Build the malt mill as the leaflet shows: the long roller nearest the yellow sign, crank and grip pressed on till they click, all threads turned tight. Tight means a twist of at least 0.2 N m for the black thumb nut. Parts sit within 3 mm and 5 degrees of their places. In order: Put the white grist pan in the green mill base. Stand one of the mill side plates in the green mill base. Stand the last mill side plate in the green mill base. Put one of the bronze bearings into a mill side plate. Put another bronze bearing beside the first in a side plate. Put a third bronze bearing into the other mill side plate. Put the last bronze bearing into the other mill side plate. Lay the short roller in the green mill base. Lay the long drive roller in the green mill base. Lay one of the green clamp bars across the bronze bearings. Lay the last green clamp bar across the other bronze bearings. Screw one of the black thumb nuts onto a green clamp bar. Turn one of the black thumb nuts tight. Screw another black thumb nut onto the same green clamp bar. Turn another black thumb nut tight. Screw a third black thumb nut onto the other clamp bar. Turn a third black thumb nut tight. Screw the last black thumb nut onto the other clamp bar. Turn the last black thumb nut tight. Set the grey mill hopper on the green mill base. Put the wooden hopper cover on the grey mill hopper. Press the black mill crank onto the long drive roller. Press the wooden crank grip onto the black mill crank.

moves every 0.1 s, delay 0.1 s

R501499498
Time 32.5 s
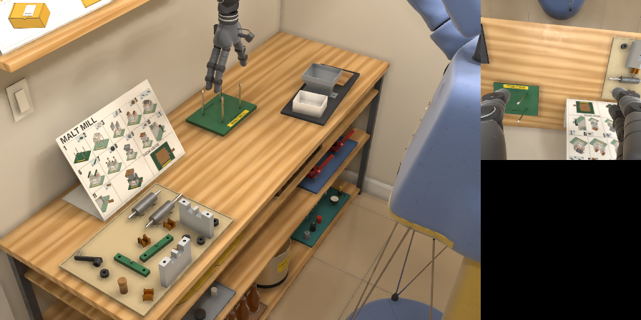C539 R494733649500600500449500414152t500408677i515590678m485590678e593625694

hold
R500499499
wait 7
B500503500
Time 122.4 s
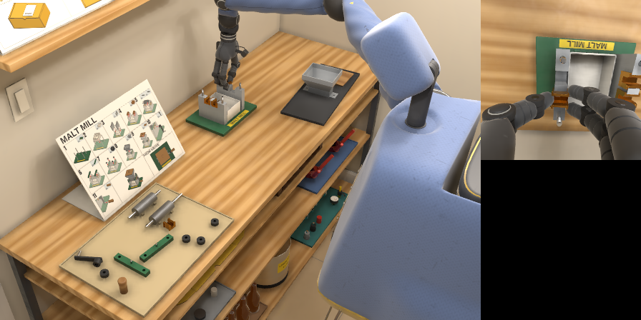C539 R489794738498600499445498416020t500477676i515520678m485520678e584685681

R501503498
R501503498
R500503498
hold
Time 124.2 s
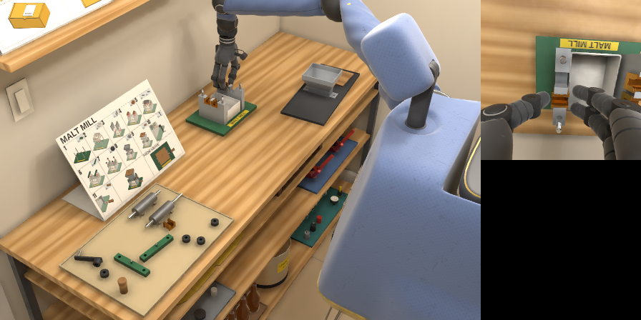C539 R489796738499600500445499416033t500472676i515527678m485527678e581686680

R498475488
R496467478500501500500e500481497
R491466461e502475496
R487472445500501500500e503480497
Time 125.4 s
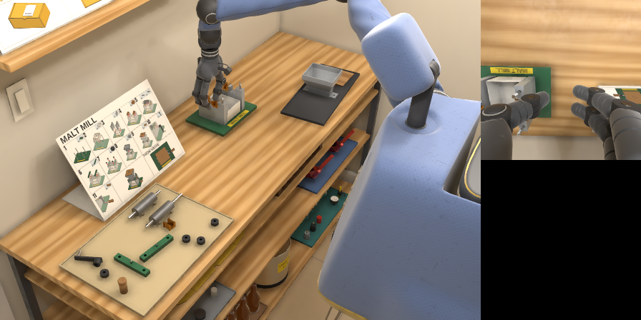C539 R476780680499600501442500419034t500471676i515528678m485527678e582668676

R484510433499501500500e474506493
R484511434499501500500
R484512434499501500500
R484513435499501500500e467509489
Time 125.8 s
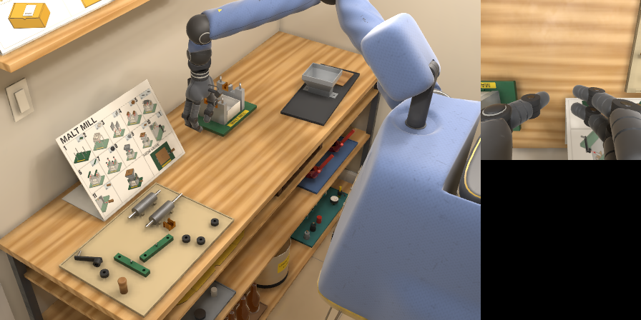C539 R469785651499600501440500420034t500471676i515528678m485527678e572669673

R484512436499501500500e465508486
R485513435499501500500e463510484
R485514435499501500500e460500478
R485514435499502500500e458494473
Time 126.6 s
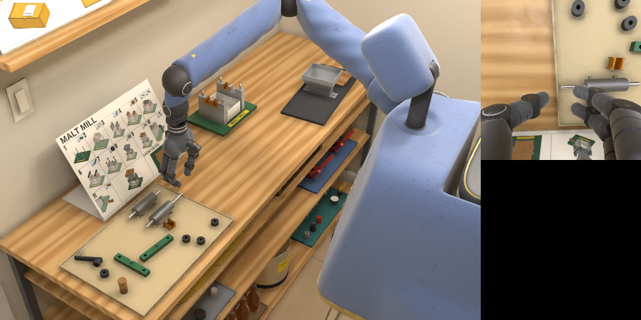C539 R456798595500600500438500422034t500471676i515528678m485527678e537671654

R487515444499501500500e465516473
R489512453499501500500e471515476
R493508468e480512483
R496505480e488507489
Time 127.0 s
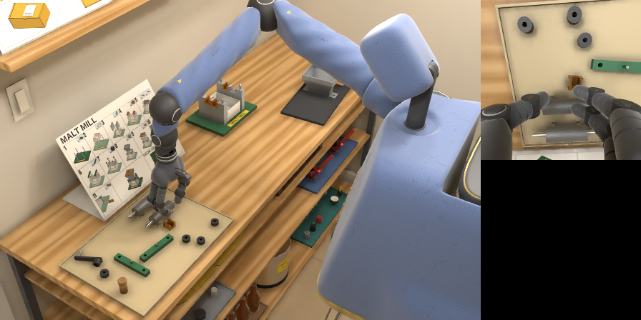C539 R450805572501600500436501423034t500471676i515528678m485527678e521677641

R498501490
hold
hold
hold
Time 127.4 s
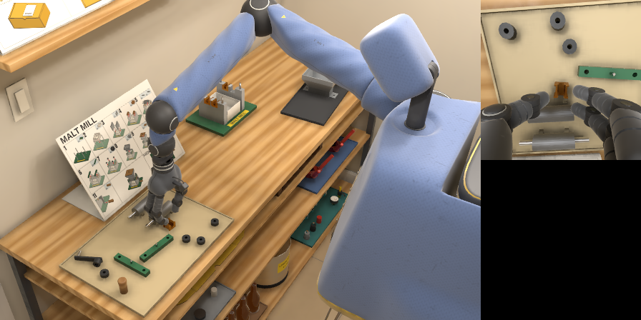C539 R449807566500600500436500423034t500471676i515528678m485527678e518678638

R500503499
R500508498
R501515498
R501519499
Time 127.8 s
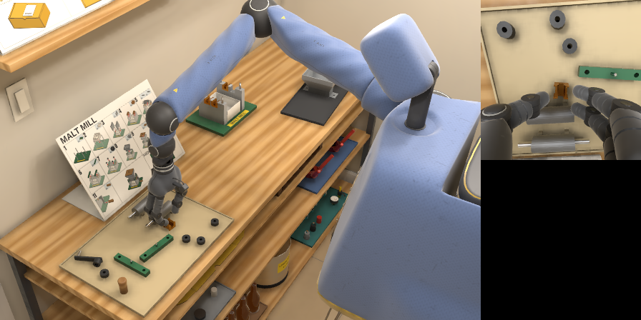C539 R449809566500600500436500423034t500471676i515528678m485527678e518679638

R501516499
R500510499
R500504499
hold
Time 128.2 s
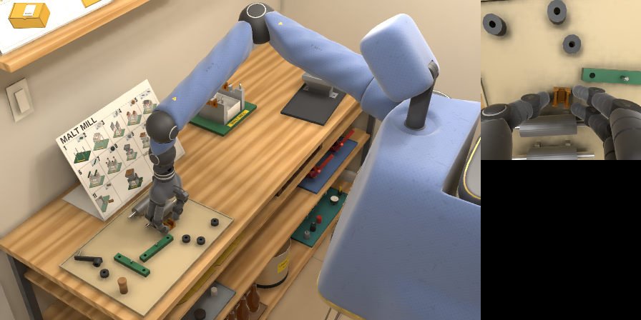C539 R449816566500600500436500423034t500471676i515528678m485527678e517684638

hold
hold
hold
R500499498
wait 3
Rt500508500i500495500m500495500
Rt500510500
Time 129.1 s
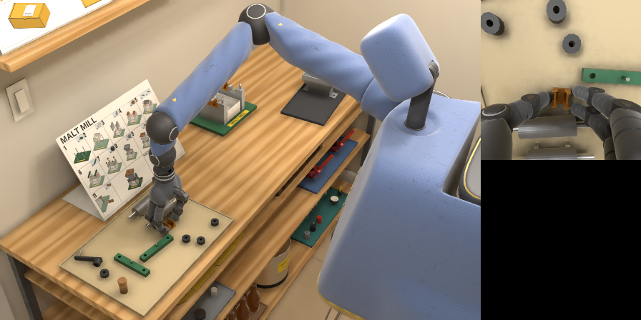C539 R449816566500600500436500423034t500471676i515527678m485527678e517685638

Rt500505500i500495500m500495500
Rt500503500i500495500m500495500
Rt500502499i500498499m500498499
Rt500506498i500497499m500497499
Rt500510497i500494498m500494498
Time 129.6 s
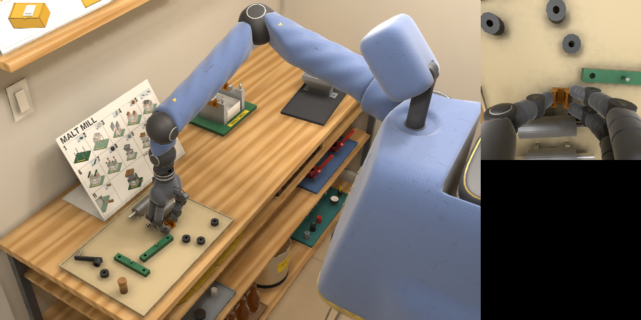C539 R449816566500600500436500423022t500478677i515523678m485522678e517685638

Rt500510497i500493498m500493498
R501498498t500510497i500492498m500492498
R501496499
R504495501
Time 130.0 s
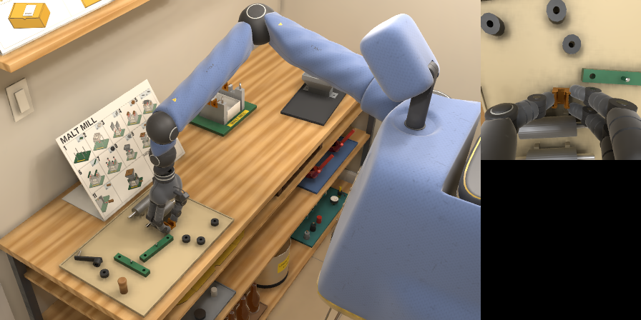C539 R449816566500600500436500423020t500480676i515522678m485522678e517685638

R508494503m500492497
R511495505
R514497506e509497509
R515500506
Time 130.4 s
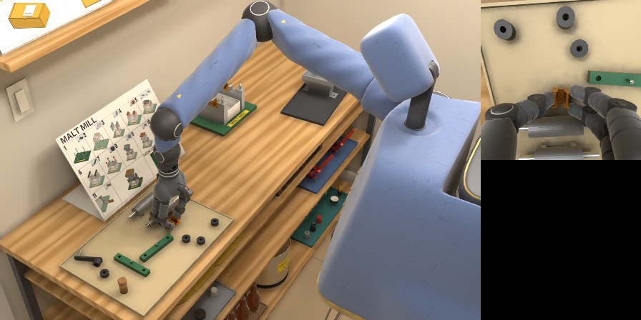C539 R453814568500600500436500423020t500480677i515522678m485522678e519684640

R513501505
R509502504
R504503501
R502502499
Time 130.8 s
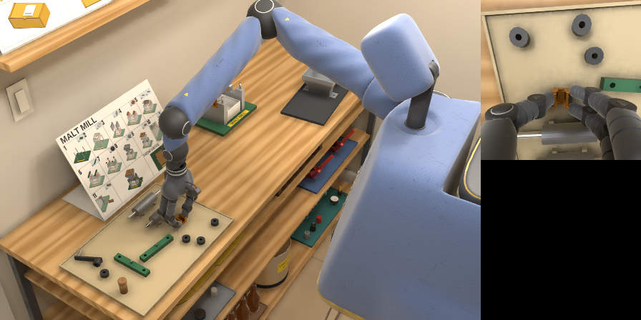C539 R457816571500600500436500423020t500480677i515522678m485522678e522683644

R501500499
hold
hold
Rt500505498i500496499m500496499
Rt500501500i500499500m500499500
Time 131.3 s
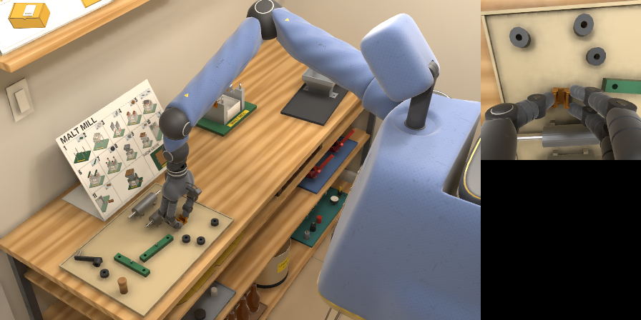C539 R458816571500600500436500423020t500480677i515522678m485522678e523684644

Rt500498500i500501500m500501500
Rt500497500i500503500m500503500
Rt500496500i500504500m500504500
Rt500494500i500505500m500505500
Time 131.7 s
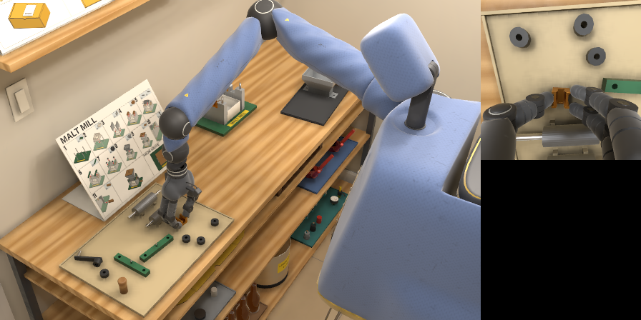C539 R458816571500600500436500423025t500477677i515524678m485524678e523684644

Ri500502500m500502500
hold
hold
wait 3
R500496499
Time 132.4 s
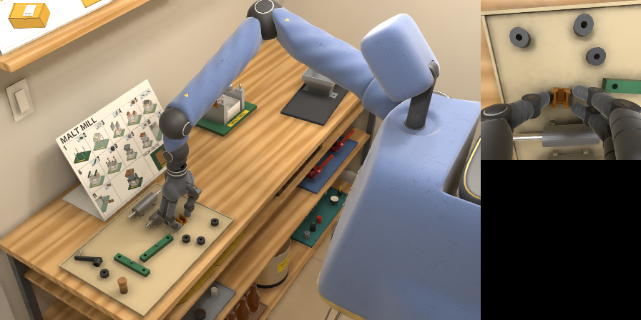C539 R458816571500600500436500423034t500471677i515527679m485527678e523684644

R500492499500498500500
R500487499500493500500
R500485499501486500500
R500485499501480500500e501484497
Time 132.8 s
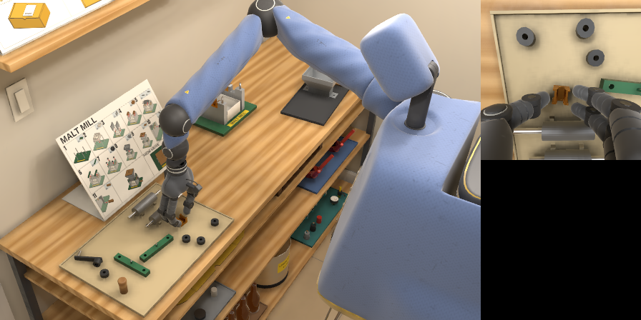C539 R457813571500600500442500418034t500471677i515527679m485527678e523682644

R501487498500474500500e501484496
R501489498500470500500e501485496
R501492499500468500500e500486495
R500493499500468500500e500489496
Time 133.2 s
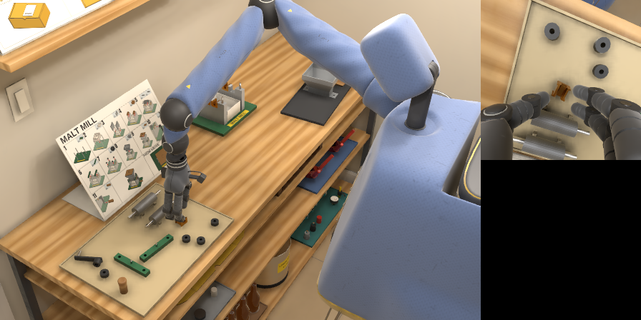C539 R458808571500600500480500402034t500471677i515527679m485527678e524674643

R500494499500469500500e500490496
R501496499501469500500
R500496499501468500500
R500497499500468500500
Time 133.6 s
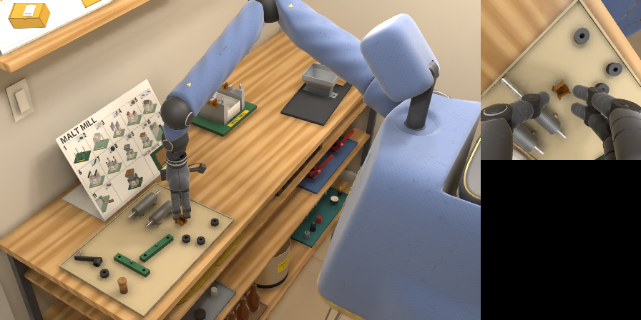C539 R458806571500600500527500404033t500471677i515527679m485527678e524668640

R501499499500469500500
R501500499500472500500e498491494
R500500499500477500500
R500501499500483500500
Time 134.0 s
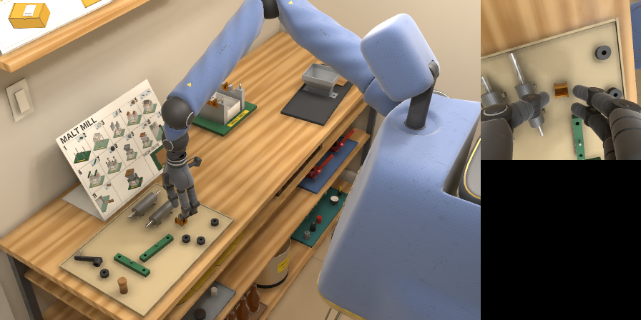C539 R458806571500600500566500425033t500471677i515527679m485527678e523664638

R500502499500489500500
R500501499500494500500
hold
hold
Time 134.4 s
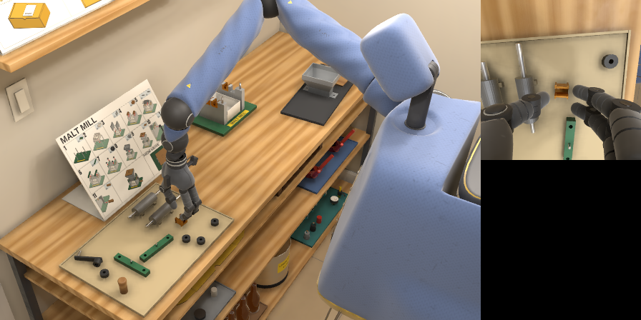C539 R458807571500600500577500436033t500471677i515527679m485527678e523663637

hold
R501503498
R501508498501499500500
R500514498
R500518498500499500500
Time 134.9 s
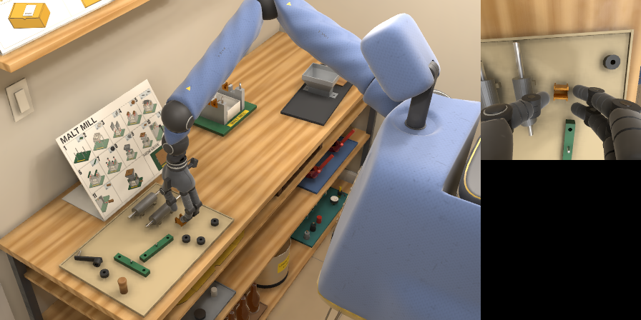C539 R458810571500600500577500437033t500471677i515527679m485527678e522665637

R501516499
R501510499
R500504499
hold
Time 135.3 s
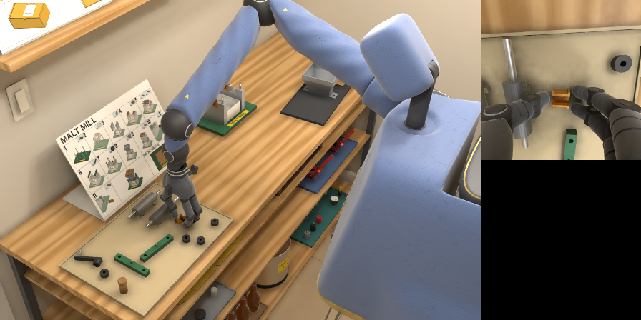C539 R458816571500600500578500437033t500471677i515527679m485527678e520670637

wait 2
Rt500506500i500494500m500494500
hold
Rt500506500i500494500m500494500
Rt500502500i500498500m500498500
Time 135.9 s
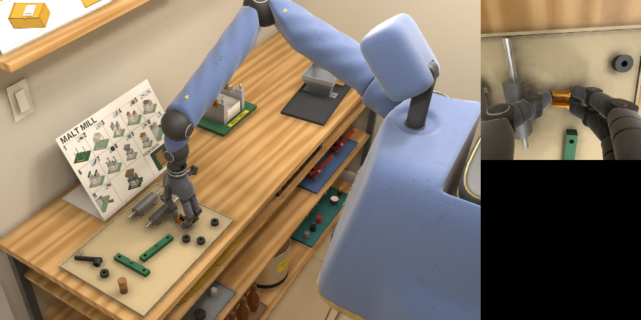C539 R458816571500600500578500437025t500476677i515524679m485524678e520670637

Rt500507497i500494498m500495498
Rt500513495i500490496m500490496
Rt500517493i500487495m500487495
Ri500487495
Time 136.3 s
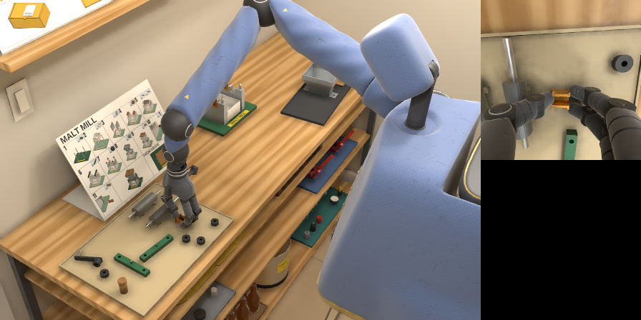C539 R458816571500600500578500437021t500478676i515522678m485522678e520670637

R501495499t500517493i500486495m500487495
R501489500
R502480507500502500500e510487505
R505471517499505500500e520482513
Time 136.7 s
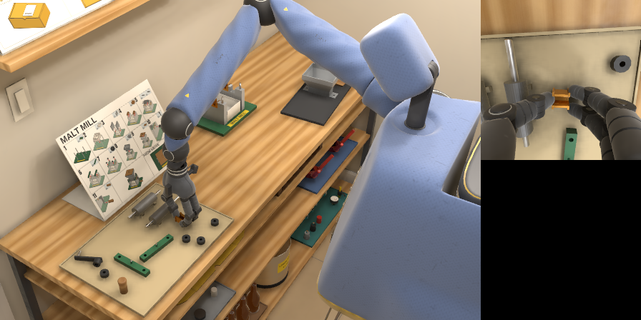C539 R458814571500600500578500437020t500479676i515521678m485521678e521669637

R509465530499508500500e531481523
R512463543498512500500e540483529
R513465553498514499500e546486533
R514469557498515498500e547491532
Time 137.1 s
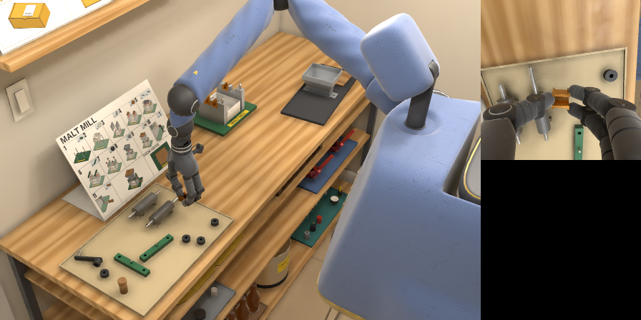C539 R461801584499600498569499428020t500479676i515521678m485521678e534660646

R515473558497515498500e547493529
R515476559498516498500e546496527
R515478560498516499500e543498524
R515480561498516498500e540500521
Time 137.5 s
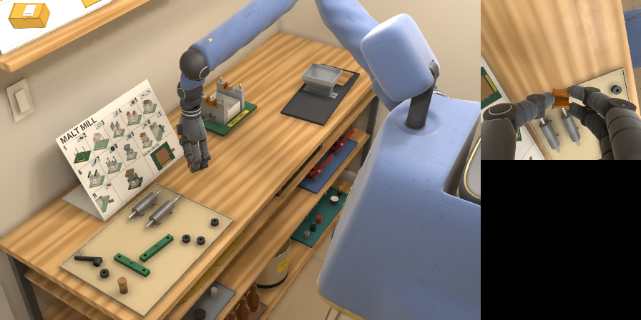C539 R467789610500600494551495414020t500479676i515521678m485521678e555656660

R516482562498516498500e537501518
R516483562498516498500e535503516
R515484562498516498500e531503513
R515486561498516497500e525505511
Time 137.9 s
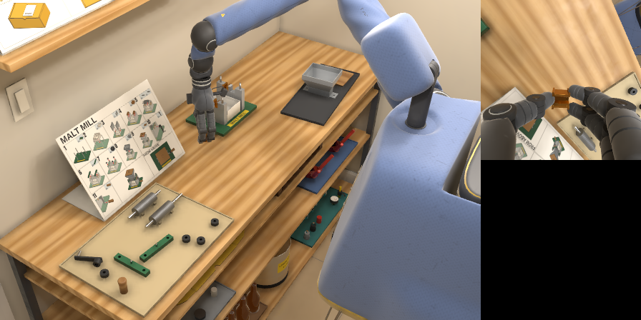C539 R473782638501599489529490405020t500479676i515521678m485521678e573656669

R515487561499517497500e521505509
R516489563499517497500e517505507
R516490562498516497500e512507506
R516491563498516497500e506506504
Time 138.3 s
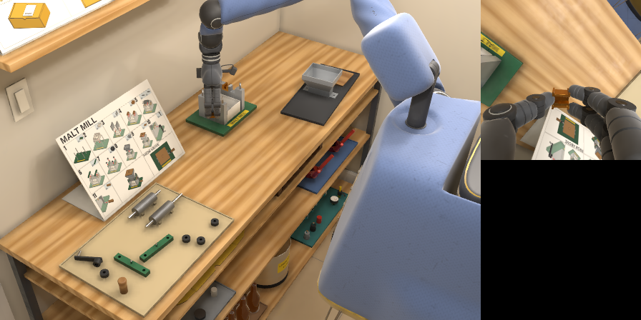C539 R480777665501599485503485401020t500479676i515521678m485521678e585657673

R516493563499516496500
R515495563499516496500
R516497563499517496500
R516500562499516496500e482512499
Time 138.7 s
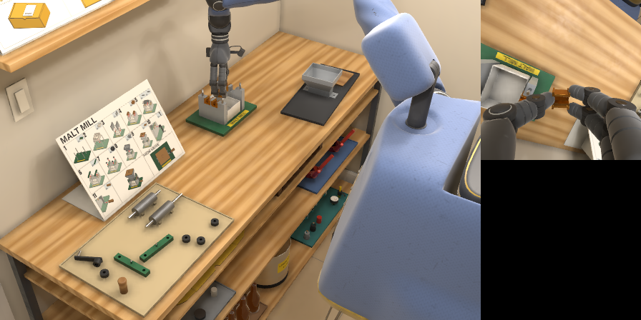C539 R487774694502598481478482404020t500479676i515521678m485521678e587660675

R516505562499516496500e473515497
R514509561499516496500e464523496
R513516554500514496500e458529495
R510522542500511497500
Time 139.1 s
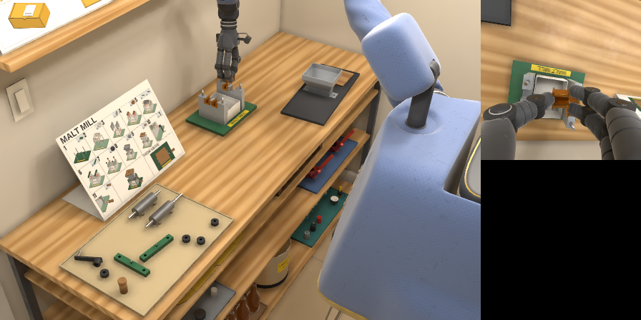C539 R493777721502597476454480413020t500479676i515521678m485521678e578666674

R506523526501507498500
R504518511
R501510501
R501503499501500500500
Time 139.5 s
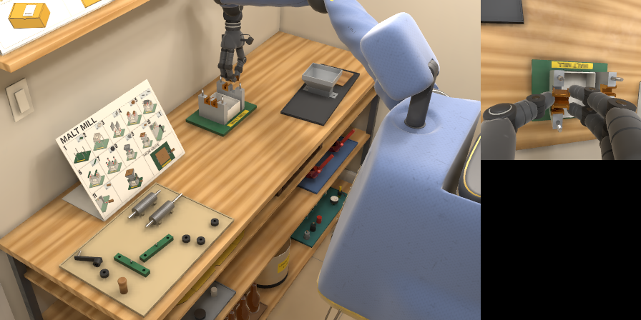C539 R496786735502597475444481419020t500479676i515521678m485521678e569676673

R500500498
hold
hold
hold
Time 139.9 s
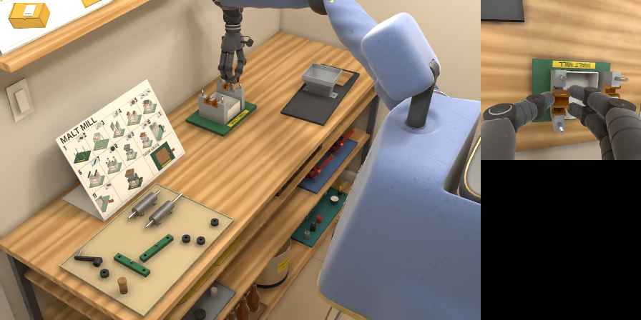C539 R496787735502597476444481419020t500479676i515521678m485521678e568677674

hold
hold
hold
R502501497501501500500
R502503496502501500500
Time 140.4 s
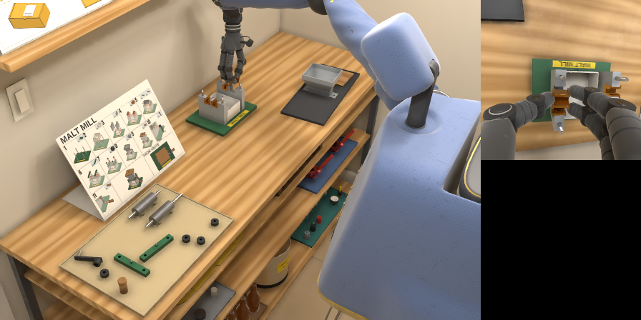C539 R496788735502597476444481419020t500479676i515521678m485521678e568677674

R502503496502501500500
R502502497501501500500
R501502497
R500502498
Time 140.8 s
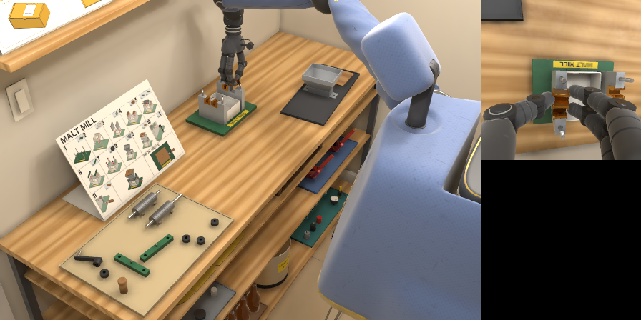C539 R497790735502597478443483420020t500479676i515521678m485521678e572677675

R500501498
R500500497
R500499497
R500500497503500501500
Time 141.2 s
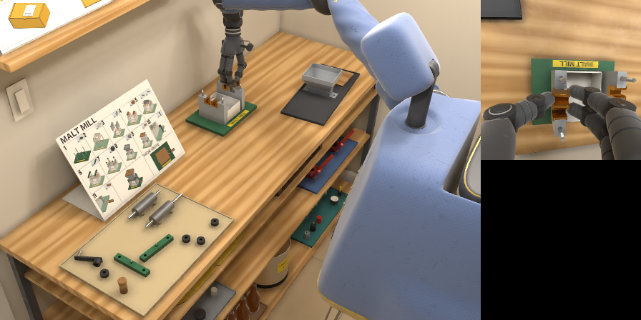C539 R496791735502597478443483420020t500479676i515521678m485521678e572678675

R501500496508500502500
R502500495510500502500
R502500495511499503500
R501503495510499502500
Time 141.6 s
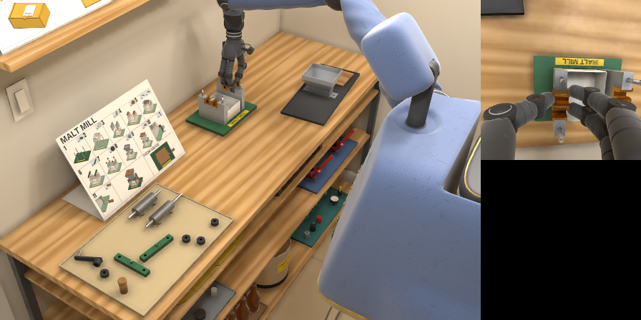C539 R496792734500599489443491418020t500479676i515521678m485521678e581675678

R501503496508500502500
R500503496506500502500e510509505
R501503498e504512504
R501504498e497513503
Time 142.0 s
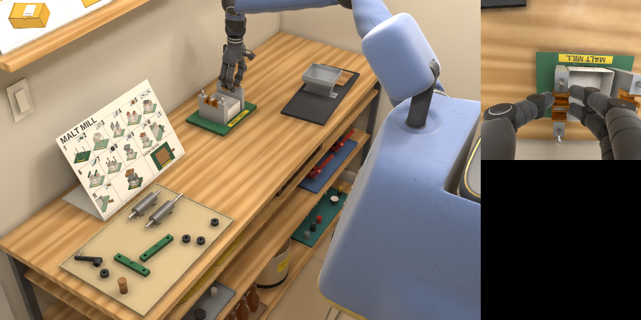C539 R496794733498600500444498417020t500479676i515521678m485521678e591675680

R501504498
R501503499
hold
hold
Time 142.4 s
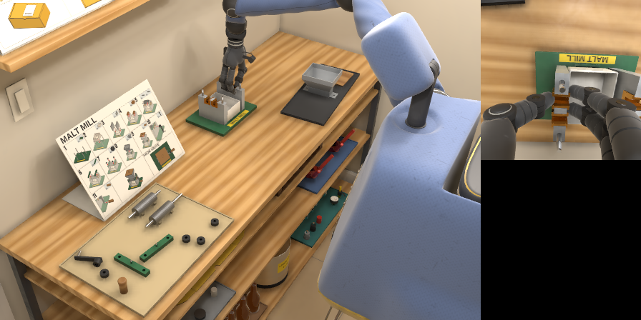C539 R496797733497600500444498417020t500479676i515521678m485521678e592678681

hold
R501499498t500512496i500490497m500490497
Rt500504499i500496499m500496499
Rt500499500i500501500m500501500
Rt500498500i500502500m500502500
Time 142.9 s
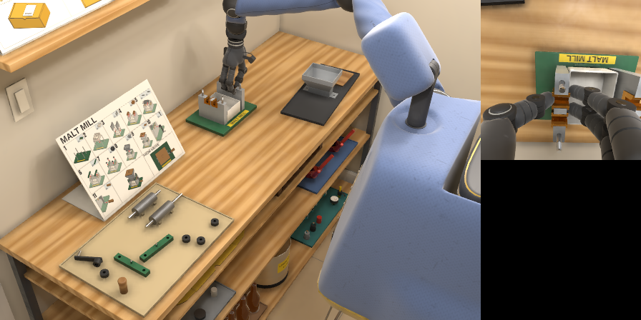C539 R497797733497600500444498417021t500478676i515521678m485521678e592678681

Rt500497500i500503500m500503500
Rt500496500i500504500m500504500
Rt500493500i500507500m500507500
Rt500494500
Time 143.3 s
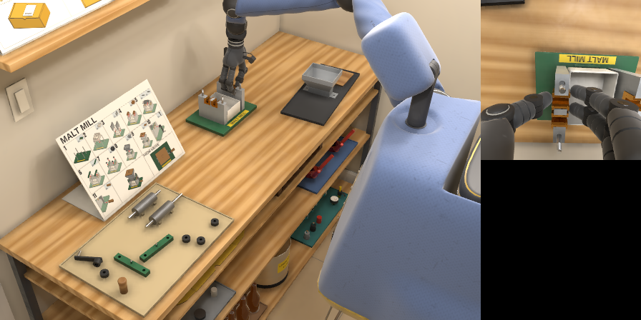C539 R497797733497600500444498417028t500474676i515525678m485525678e592678681

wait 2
Rt500499500
hold
R500497498
R500492498
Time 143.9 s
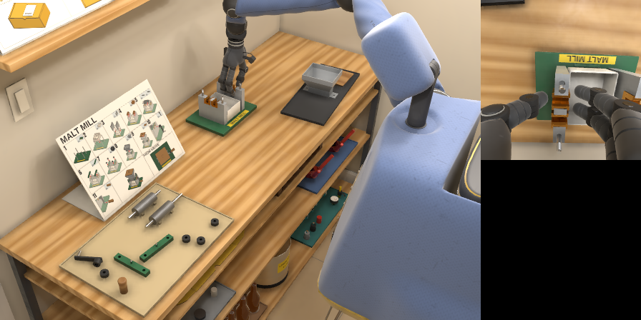C539 R497797733497600500444498417040t500468676i515530678m485531678e592678681

R500484498
R499472495500499500500
R496463489500497500500
R487465472500492499500
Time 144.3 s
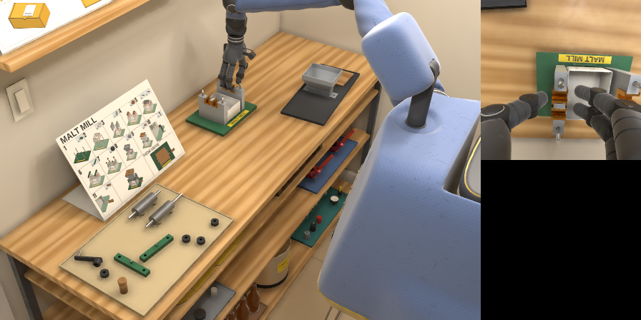C539 R496791733497600500445498417040t500468676i515530678m485531678e593675681

R479472455501487499500
R474484445501483499500e485487493
R473493443500482499500e482491493
R472499442500482499500e478494493
